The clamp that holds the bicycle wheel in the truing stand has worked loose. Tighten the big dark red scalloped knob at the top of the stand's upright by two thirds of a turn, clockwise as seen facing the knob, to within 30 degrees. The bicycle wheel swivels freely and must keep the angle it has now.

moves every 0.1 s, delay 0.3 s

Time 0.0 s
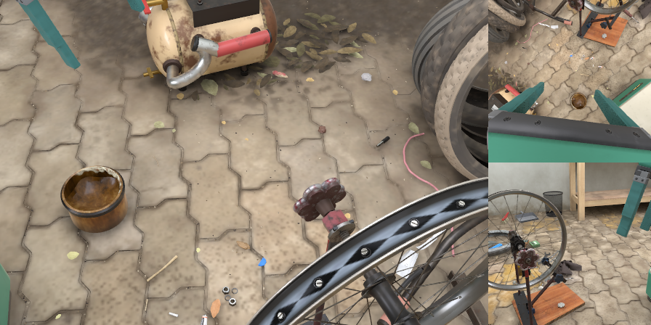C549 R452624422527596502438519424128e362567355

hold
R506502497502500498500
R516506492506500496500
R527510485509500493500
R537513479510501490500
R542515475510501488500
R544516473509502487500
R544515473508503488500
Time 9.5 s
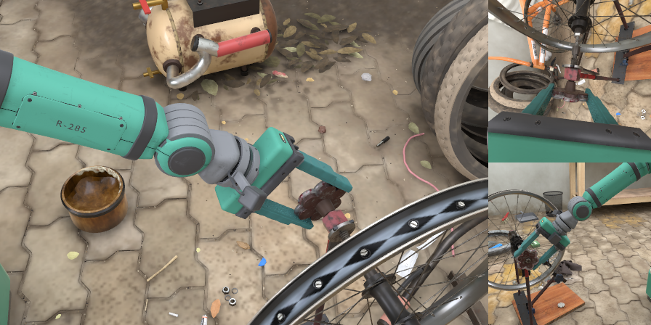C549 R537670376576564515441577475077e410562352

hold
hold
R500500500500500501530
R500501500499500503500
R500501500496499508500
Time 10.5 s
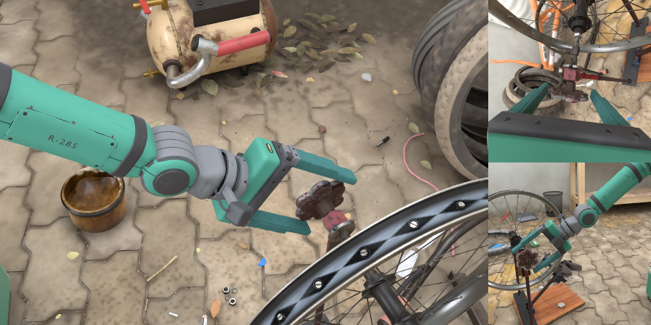C549 R537670376578561516443579476107e410562352

R499501498492500517500
R498501499492500517500
R497502499492499518500
R497502499492499518500
R499501499492499517500
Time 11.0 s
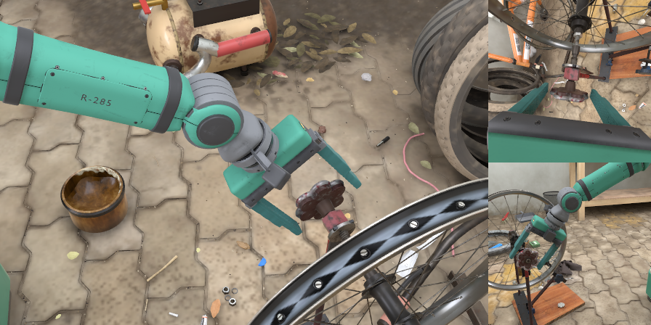C549 R536671376555583506423554466107e418559355

R498500500493500516500
R499499499495500510500
R499499500498500504500
hold
hold
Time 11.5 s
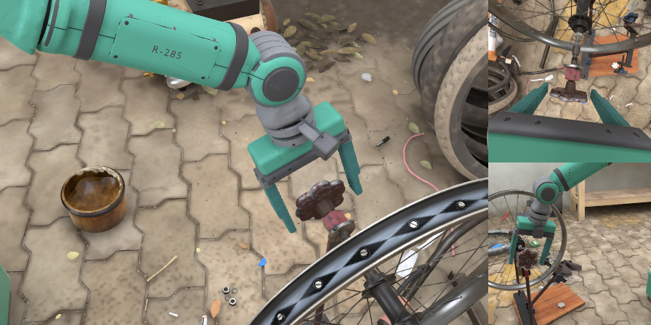C549 R535671375531595495412526460107e436548360

hold
hold
R500500500500500500460
R500500500500500500460
R500500500500500500460
R500500500500500500490
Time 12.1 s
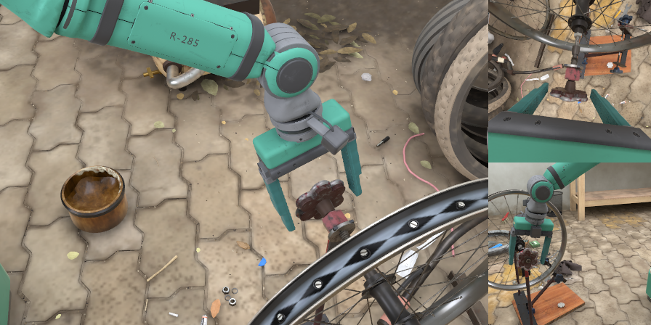C549 R535671375527596493411522459107e439546362

R501500500502500496490
R502500500505500490490
R502500501508501484500
R502499501509501482500
R502499501509501482500
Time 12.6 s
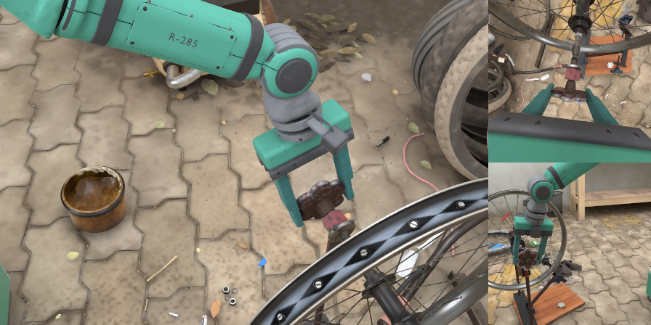C549 R535671375531595495412526460078e432551359

R502499500509501482500
R502499500509501482500
R502499500508501483500
R502499501508500483500
R502498501508500484500
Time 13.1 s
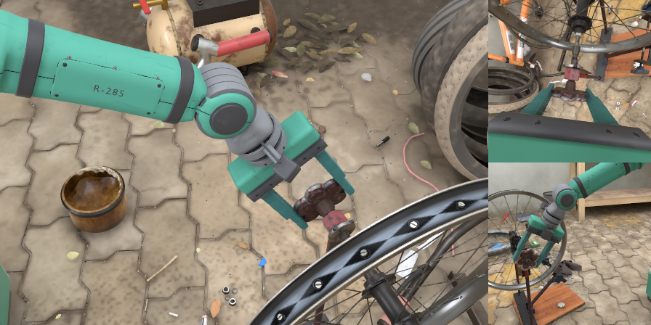C549 R536670376561579508427560468078e413561354

R501498501507501485500
R501499501507501486500
R501499500505500489500
R501500499502500495500
R500500500
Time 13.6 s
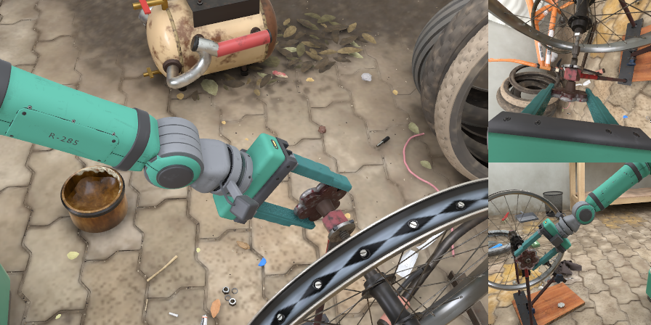C549 R537669376582555517449583479078e413561351

R499500502
R499500501
R499500500
hold
hold
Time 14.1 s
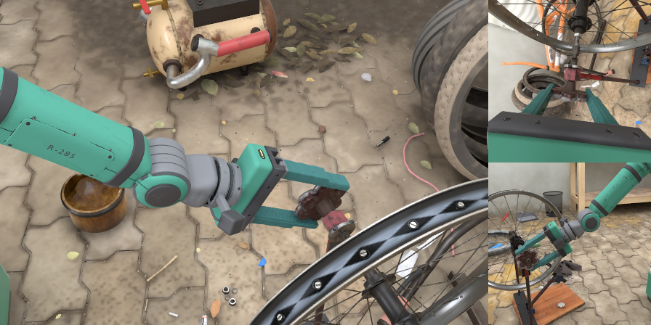C549 R537669376586548519455587482078e416560351

R499500499500500500529
R499501500499499502500
R499502500496499508500
R499502500494499514500
R499501500493498517500
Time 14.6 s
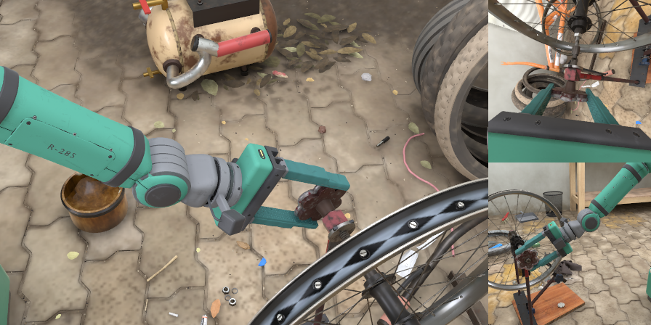C549 R537669376585549519454587482106e416560351

R497502500493498517500
R497502500493498517500
R497502498493499517500
R497500498492500517500
R497501500492500517500
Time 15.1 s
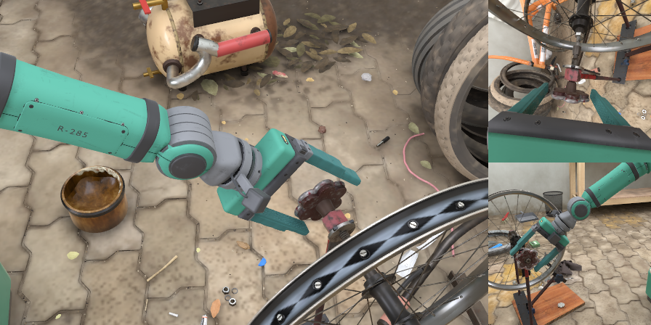C549 R537670377571568515437572472107e412562351

R498502502492499517500
R499502501491499517500
R499501501490500517500
R498500500491500515500
R496499500495500510500
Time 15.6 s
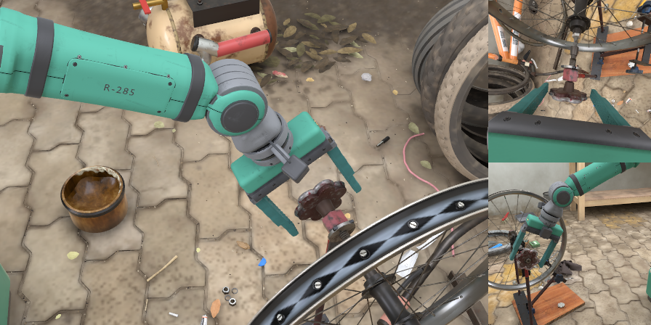C549 R535671375544590503417542463107e427555355

R498499498
R501500496
R502499496
hold
R500500500
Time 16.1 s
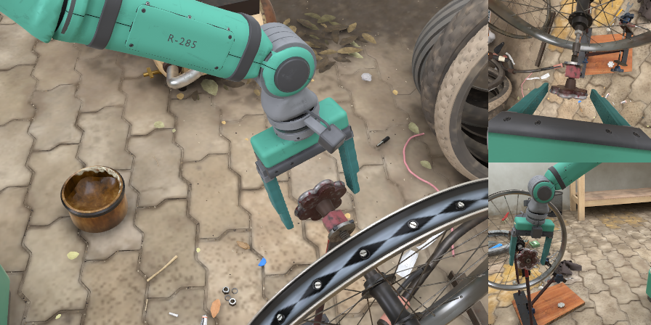C549 R534671376528596494412523459107e438547360

R500500501
R500500502500500500460
R500500502500500500460
R501499501499500500460
R500500500499500500460
